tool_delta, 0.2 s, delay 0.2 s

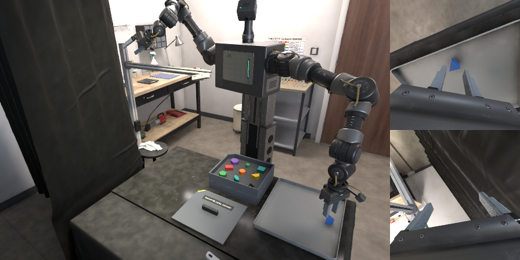R -381 158 1454, -86 50 7, -31 -41 -86, 110. L 526 746 742, 0 100 0, -93 0 -38, 39. Base. Camera 815, -2 43 90, 100 4 0

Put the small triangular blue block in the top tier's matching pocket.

R500500500 L500500504500500500500 B500500500
